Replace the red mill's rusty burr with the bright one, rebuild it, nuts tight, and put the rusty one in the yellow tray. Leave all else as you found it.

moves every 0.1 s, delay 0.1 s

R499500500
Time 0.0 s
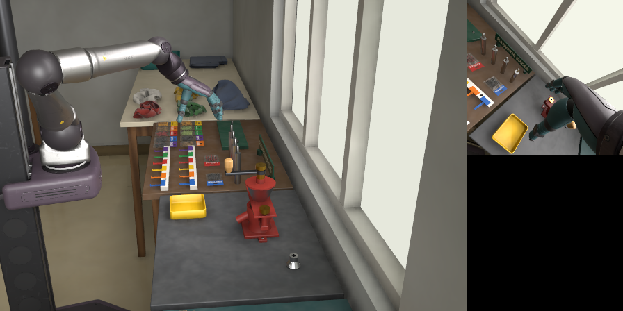C522 R473613602500600500594500533096t515488623i521606624m504606625r487607622l472604602e390561523

R499499500
R499496500e500496500
R499491500e500492500
R500486500e500486500
R499482500e500482500
R499478500e500477500
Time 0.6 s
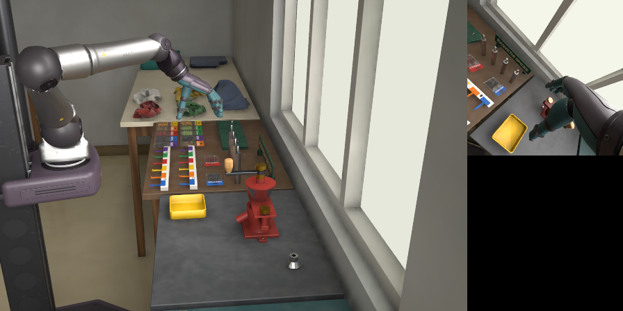C522 R473610602500600500594500533096t515488623i521606624m504606625r487607622l472604602e390559522

R499473500e500474500
R499469500e500472500
R500466500e500471501
R499467501e500471501
R499470501e500472501
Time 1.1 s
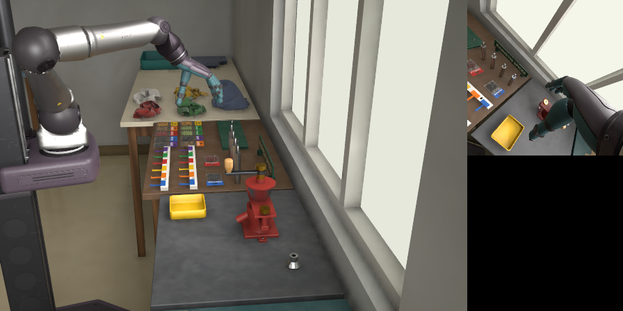C522 R473598601500600500594500533096t515488623i521606624m504606625r487607622l472604602e390549522

R499472501e500473500
R499473500e500473500
R500472500e500473500
R499473500e500473500
R499472500e500473500
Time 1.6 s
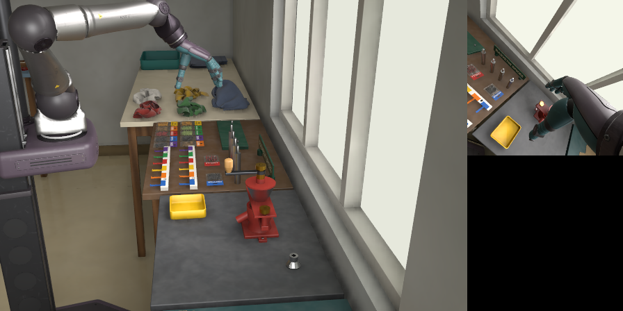C522 R473586602500600500594500533096t515488623i521606624m504606625r487607622l472604602e390537523

R499473500e500473500
R499473500e500473500
R500473500e500473500
R499473500e500473500
R499473500e500473500
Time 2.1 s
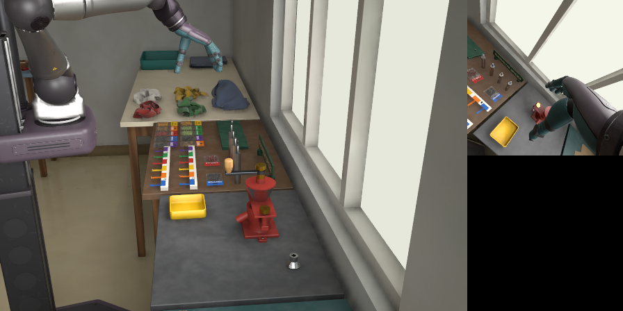C522 R473575602500600500594500533096t515488623i521606624m504606625r487607622l472604602e390526523

R499472500e500473500
R499472500e500473500
R499473500e500473500
R499473501e500473500
R499474501e500473500
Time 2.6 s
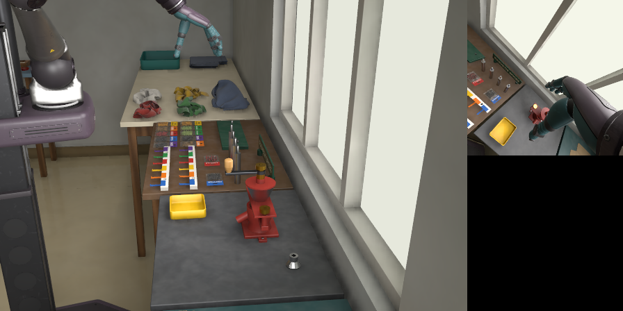C522 R473563602500600500594500533096t515488623i521606624m504606625r487607622l472604602e390515523

R500472500e500473500
R500473500e500473500
R499473500e500473500
R499474500e500473500
R499472500e500473500
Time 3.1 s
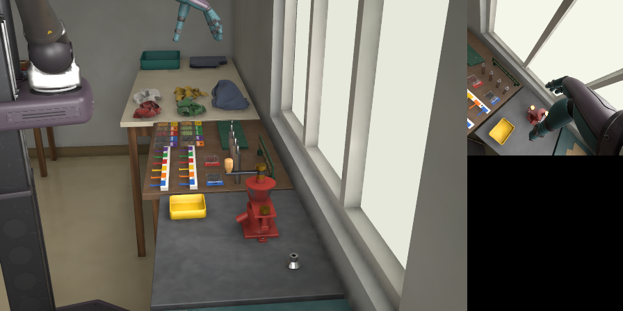C522 R473552602500600500594500533096t515488623i521606624m504606625r487607622l472604602e390503523

R499473500e500473500
R499473500e500473500
R499473501e500473500
R499473500e500473500
R499473500e500473500
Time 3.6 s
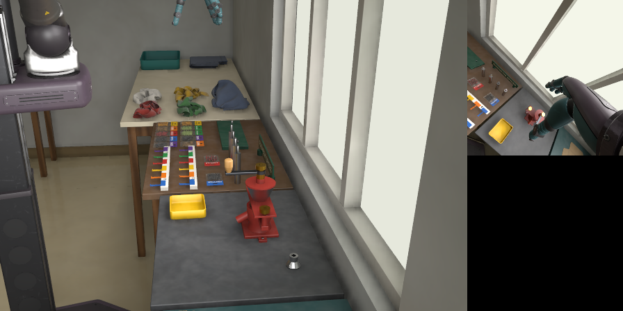C522 R473541602500600500594500533096t515488623i521606624m504606625r487607622l472604602e390492523

R499473500e500473500
R499476500e501474500
R499479500e501474499
R499484501e501479499
R499489501e500486500
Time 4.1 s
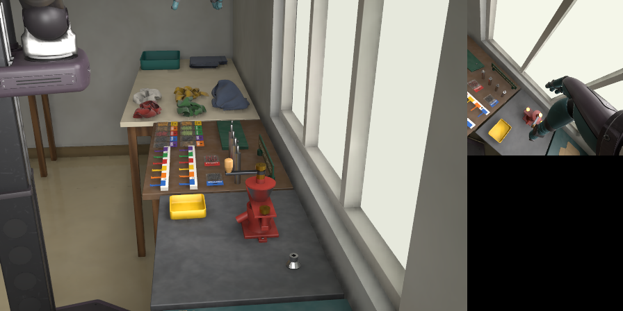C522 R473531602500600500594500533096t515488623i521606624m504606625r487607622l472604602e390481523

R499494500
hold
hold
hold
hold
B499496497
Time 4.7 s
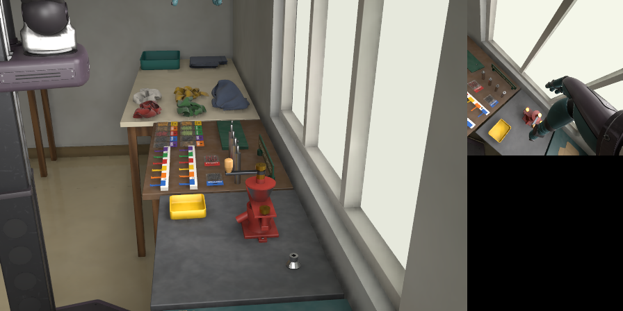C522 R473529602500600500594500533096t515488623i521606624m504606625r487607622l472604602e390478523

B498486488
B495471476
B492457466
B490447458
B489444455
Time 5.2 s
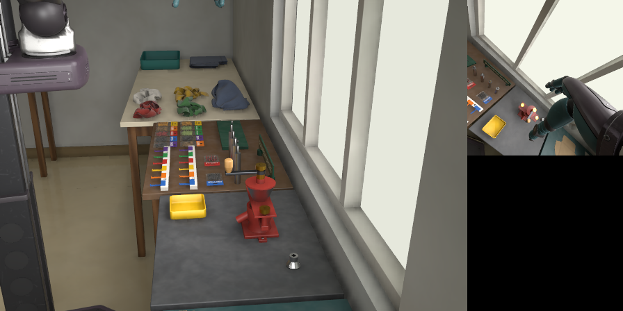C522 R476529585500600500596500527096t515488623i521606624m504606625r487607622l472604602e388478510

B489445455
B490452460
B492463469
B495477480
B498491492
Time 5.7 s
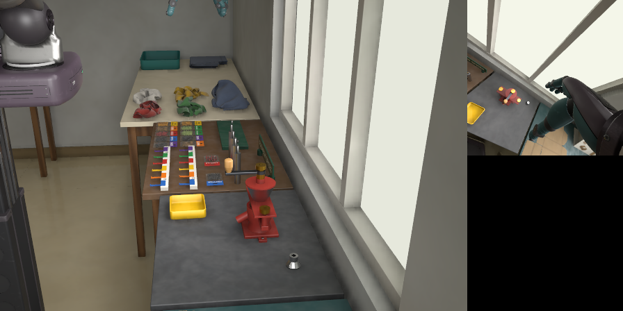C522 R477529538500600501599500512096t515488623i521606624m504606625r487607622l472604602e379478479

hold
hold
hold
hold
hold
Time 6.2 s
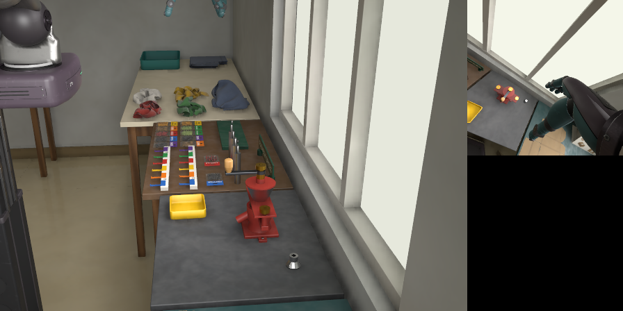C522 R477529536500600500599500511096t515488623i521606624m504606625r487607622l472604602e378478477

hold
hold
hold
hold
Ri501500500r500489501l500498501
Ri502500500m501500500r500458494l502476507
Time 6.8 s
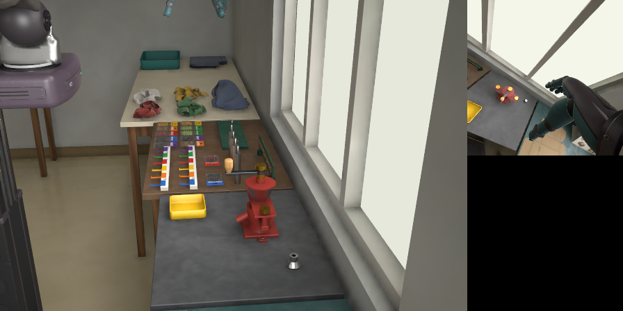C522 R477529535500600500599500510096t515488623i521606624m504606625r487607622l472604602e378478477

Rm502500500r502436467l506446496
Ri502500500m502500500r503448447l507438468
Rr502477454l504461454
Rr501497475l502488462
Rr500500493
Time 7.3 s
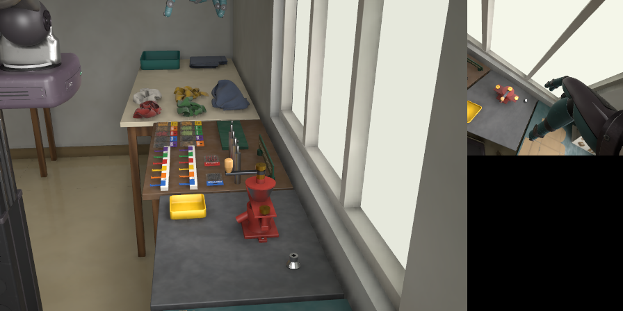C522 R477529535500600500599500510096t515488623i524605624m506606625r490540574l478538577e378478477

Rr500500498
R499500501r500500498l500500498
R500502503501499501500
R501506507503498502500r500500499
R502510512505496503500e510501499
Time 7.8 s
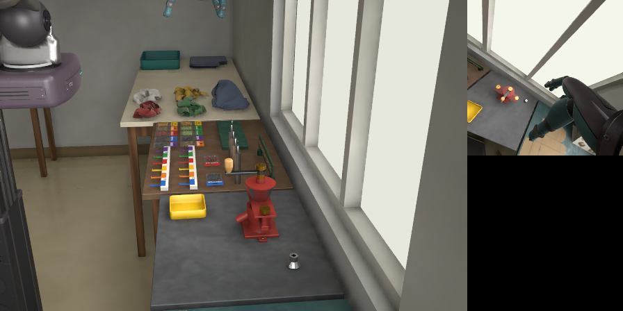C522 R477530535499600501599501511096t515488623i524605624m506606625r490540566l478539560e378478477

R503514518507495505500e515501500
R504518525510493506500e520501501
R505522530512492508500e526503500
R506526535514491509500e531503501
R507529539515491510500e536504503
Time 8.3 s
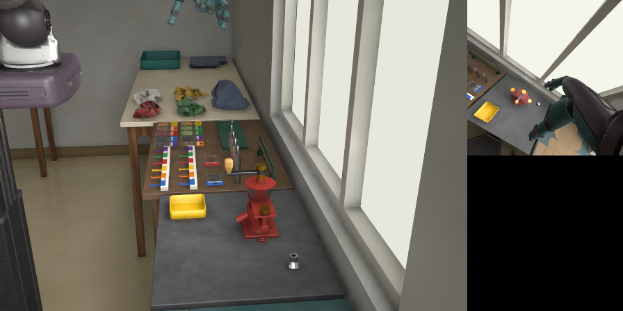C522 R478537545490599512598507520096t515488623i524605624m506606625r490540566l478539560e385478477

R507532543517491510500e539504505
R508533546518492511500e543505508
R508535548518493511500e546505511
R509538548518495511500e549506515
R510541548517498510500e550506519
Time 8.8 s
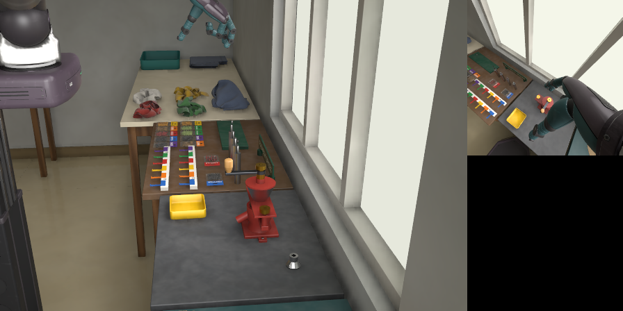C522 R481550564472590533592516535096t515488623i524605624m506606625r490540566l478539560e402480479

R512545546515501510500e551506524
R514549543512503509500e552506530
R516553538509505508500e551506535
R516557533506507507500e549506540
R517560526502509505500e547506544
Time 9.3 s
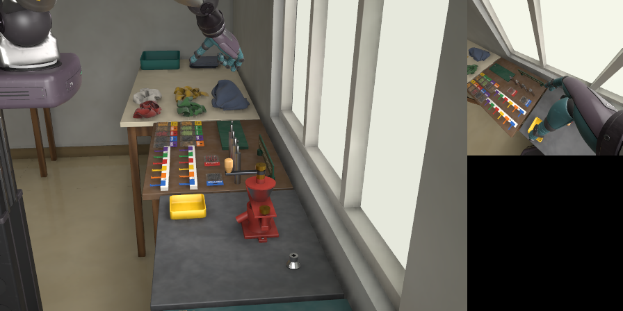C522 R486570583460577550590523537096t515488623i524605624m506606625r490540566l478539560e424483490

R518563519497511503500e544505548
R519565510493512501500e541505552
R519565502490512499500e536506555
R520563494486512497500e532506557
R520558486483511495500e527505558
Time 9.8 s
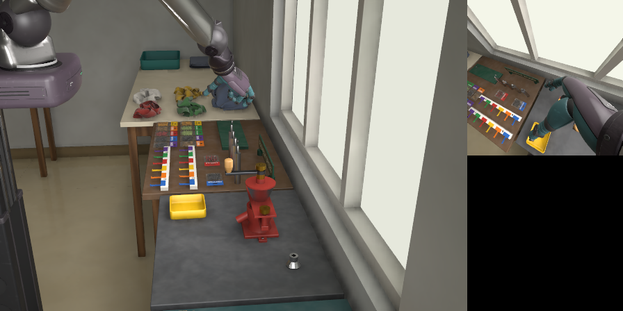C522 R495597589465578551594528522096t515488623i524605624m506606625r490540566l478539560e442486509

R521552480481510493500e522504558
R521545475480509492500
R522537472479508491500
R522527470479507490500e509504554
R522519470480506489500
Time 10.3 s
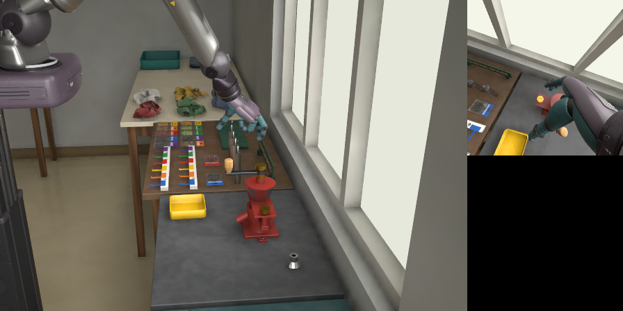C522 R504618580479592532598521502096t515488623i524605624m506606625r490540566l478539560e450489532

R521512470481506490500
R519507472483505491500
R517502476485504491500e500504537
R515499481487503492500e500504529
R512498484489502494500e499503523
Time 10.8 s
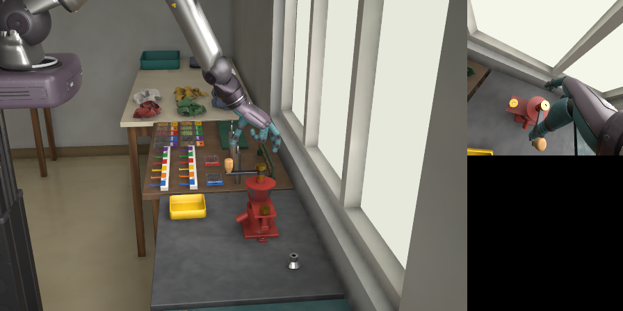C522 R514622568494599509599506491096t515488623i524605624m506606625r490540566l478539560e452490550

R509497488492502496500e499503518
R505498492495501497500e499502512
hold
hold
hold
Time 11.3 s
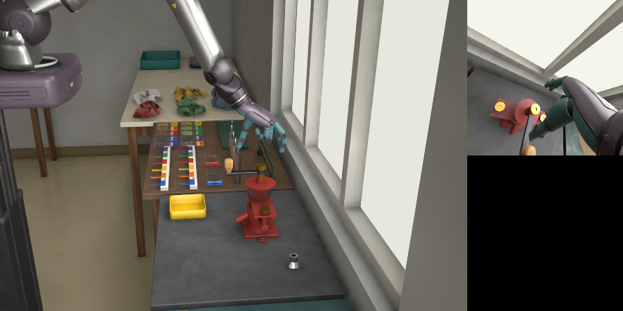C522 R518622564500600500599500489096t515488623i524605624m506606625r490540566l478539560e451491557

R499499499
hold
hold
hold
hold
R498498499
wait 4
R499502498t500511501i500485501m500488500
R499505498
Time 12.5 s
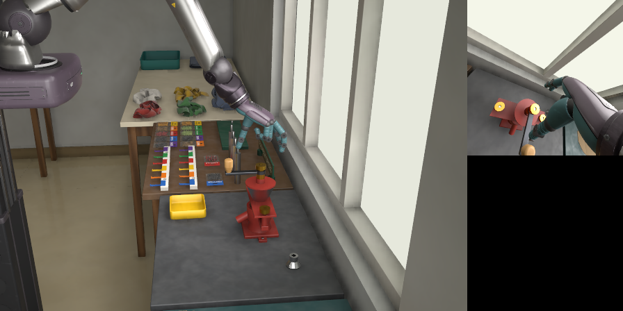C522 R517621564500600500599500489096t515488623i524605624m506606625r490540566l478539560e451490557

R499507498t500513501i500487500m500488500
R499508498t500512500i500490500m500488500
R499508498t500513500i500488500m500488500
R499508498t500512500i500488500m500488500
R500507499t500511500i500489500m500488500
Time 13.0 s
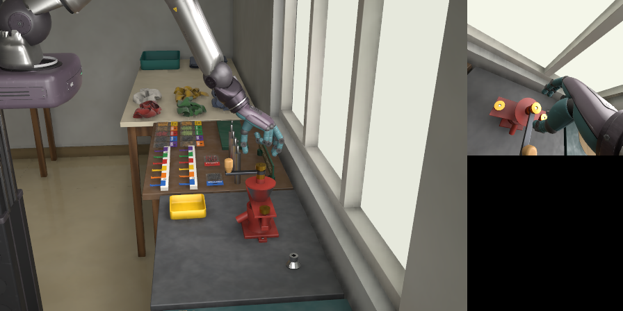C522 R517625563500600500599500489059t515509624i524582626m506585625r490540566l478539560e452493556

R500507499t500510500i500495500m500493500
R500507499t500503500i500497500m500495500
R499508498t500503500i500499500m500497500
R499508498i500497500
R499507498t501512498i499493499m500494498r500500498l501500498
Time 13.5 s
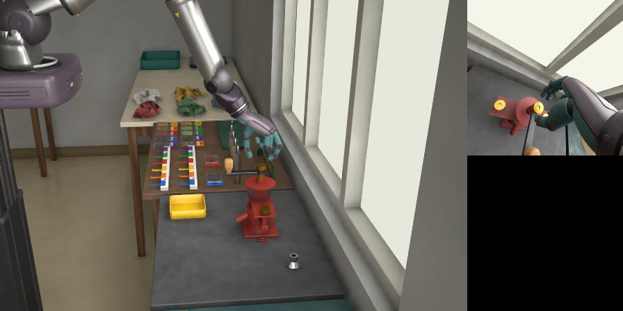C522 R518628563500600500599500489041t515518625i524574626m506575625r490540566l478539560e454495555

R499507498t500505499i500498499m500497499r500500499l501500499
R499507498t500499500i500502500m501500500r500500501
R499508498m500503501r500500501l500500501
R500508498m500502501r500500501
R500508499
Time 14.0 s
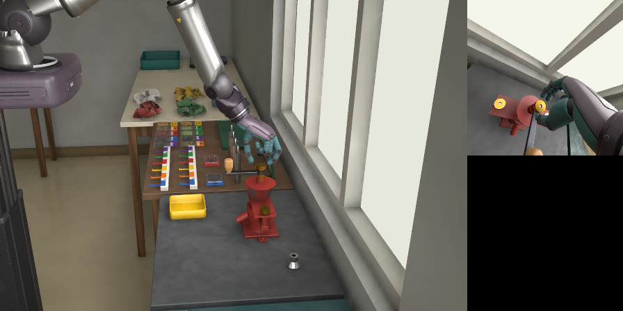C522 R518631563500600500599500489037t515521624i524573625m506573625r490540566l479539559e456498553

R499507499
R499507499
R499507498
hold
hold
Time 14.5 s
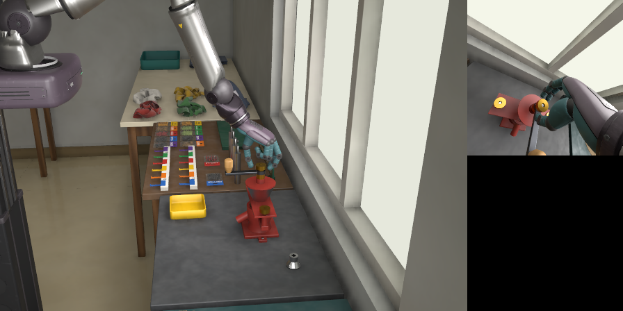C522 R518635562500600500599500489038t515520624i524573625m506573625r490540566l479539560e457501553

hold
hold
R507500494
R514500489
R517499485
R516499486
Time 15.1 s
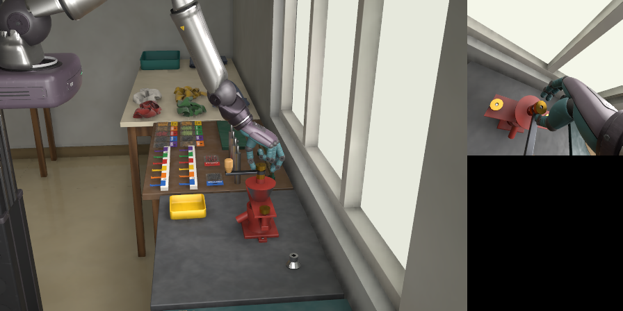C522 R520635561500600500599500489041t515517624i524573625m506573625r490540566l479539560e458503552

R518498491t500505500
R520498497t500509500
R519498506t501511499
R515498514t504511499
R507498519t506509499
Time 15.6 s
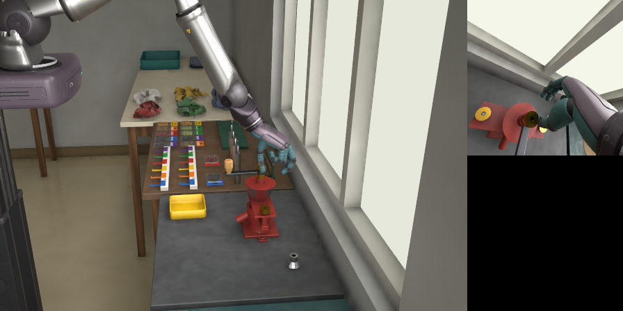C522 R528635558500600500599500489039t510519624i524573625m506573625r490540566l479539560e459505553

R498499522t507505500
R489500519t507500501
R483500513t505496501
R480500504t503493501
R480500497t501491501
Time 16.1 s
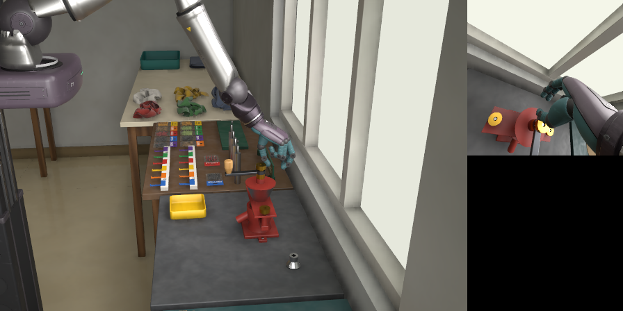C522 R527635565500600500599500489028t519530623i524573625m506573625r490540566l479539560e457505561

R483500491t498489502
R487500486t495488502
R493500483t493490501
R498499481t491494500
R505499482t490499499
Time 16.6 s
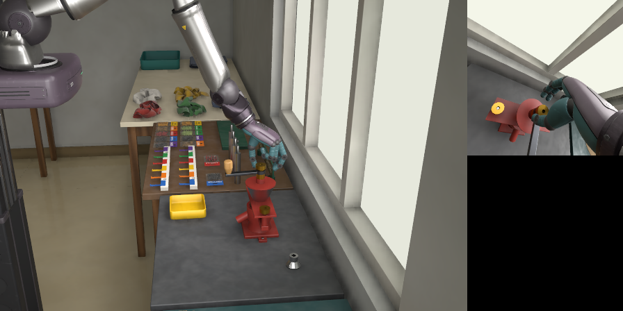C522 R521635562500600500599500489043t521515625i524573625m506573625r490540566l479539560e458503555

R510498485t491503499
R515499491t495506499
R517499498t498507500
R516499506t501507500
R513499513t503506500
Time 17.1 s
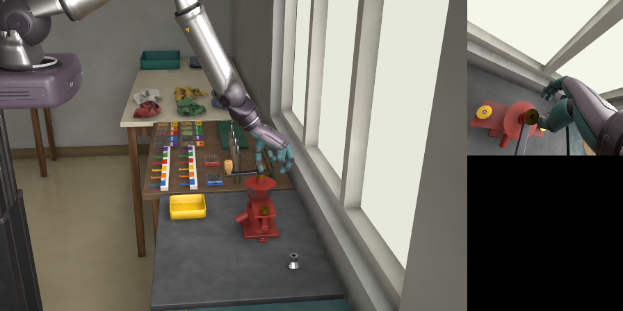C522 R527635558500600500599500489041t509517624i524573625m506573625r490540566l479539560e458504552

R506499518t504504500
R498499520t507503500
R489499518t508500501
R482500513500500500500t508496501e497495505
R479501505t507492502e499494495
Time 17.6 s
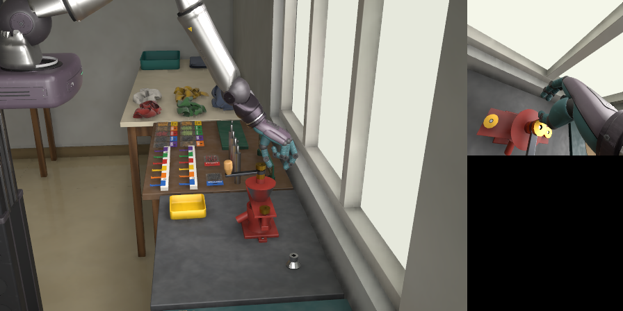C522 R529634564500600500599500489029t513529623i524573625m506573625r490540566l479539560e458506561

R478502498t504489502e500494487
R476501491t500487502e501493481
R475501487t496488501e501493478
R481499489t494492500e500493482
Rt495498500e500497490
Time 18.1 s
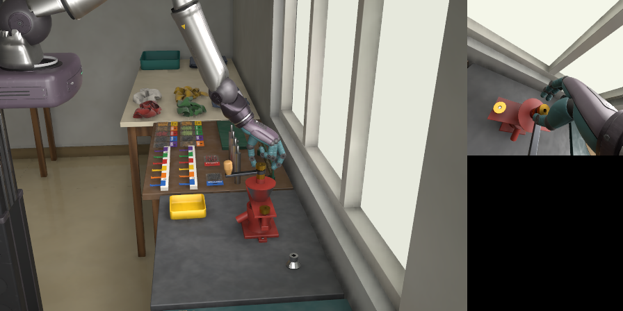C522 R520635563500600500599500489041t519517625i524573625m506573625r490540566l479539560e457503556

Rt497503500
Rt498505500
hold
hold
R506499494
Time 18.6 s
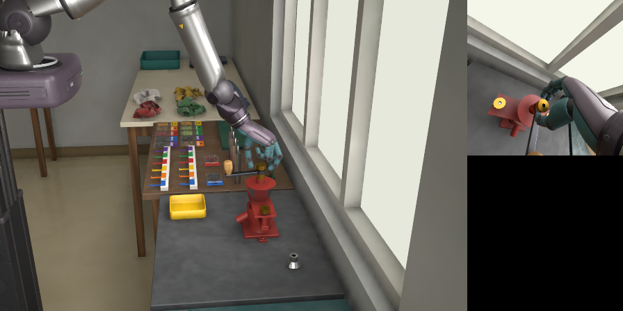C522 R518635562500600500599500489038t515520625i524573625m506573625r490540566l479539560e457502553

R513499488
R517500486
R516500488
R516499492t501505499
R517498498t501509499
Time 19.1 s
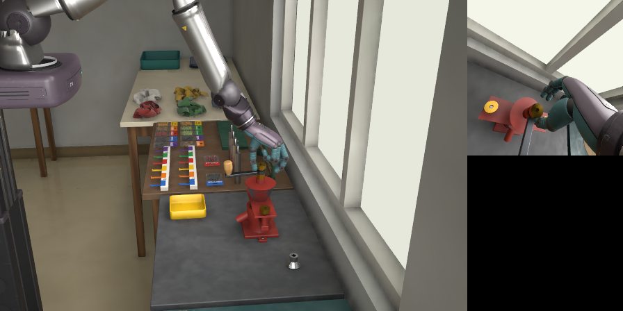C522 R523635559499600500599501490045t513513625i524573625m506573625r490540566l479539560e458503552

R516498505t503511499
R513498512t505512499
R506498517t508510499
R498499519t510507499
R491499518t510501500
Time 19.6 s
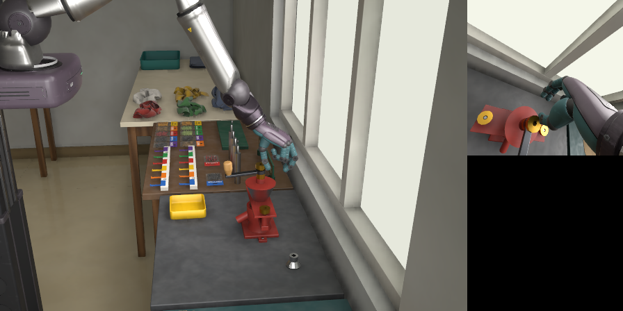C522 R529635561500600500599500490031t511527623i524573625m506573625r490540566l479539560e458505556

R486500513t508495501
R482501506t505491502
R481501499t502489503
R483501492t499487503
R487501487t495486503
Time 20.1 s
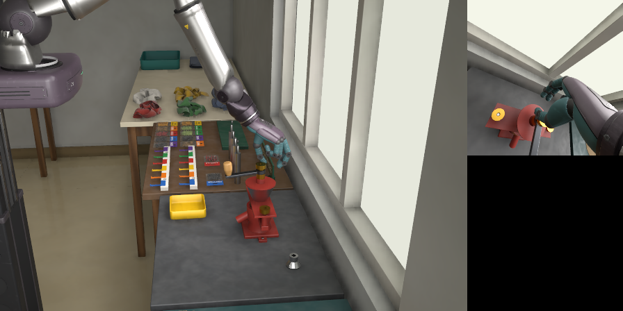C522 R524634565500600500599500490030t524528623i524573625m506573625r490540566l479539560e457504560

R493500484t493488501
R498500482t491492500
R505500483t490497500
R510499486t490502500
R513499493t493506499
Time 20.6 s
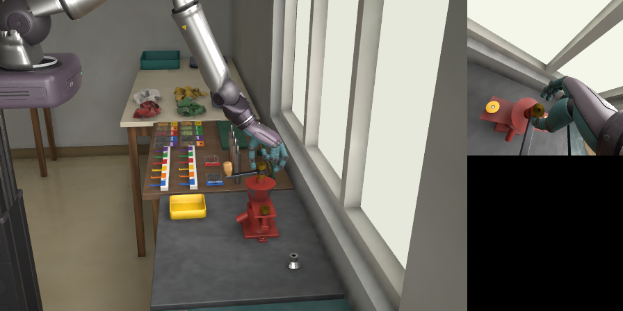C522 R522635559500600500599500489047t516511625i524573625m506573625r490540566l479539560e458503553

R515499499t496508499
R513499505t500509499
R511498511t503510500
R505499515t506509500
R499499518t510509500
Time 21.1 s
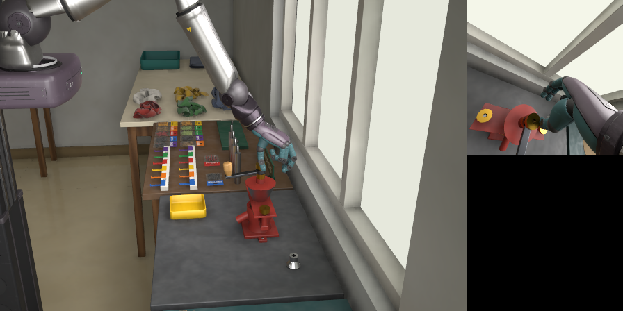C522 R528635559500600500599500489040t505518624i524573625m506573625r490540566l479539560e458505556

R492500518t512505500
R485500515t513499501
R481501508t511493502
R480502501t508488503e500495492
R482502493t503485503e501496485
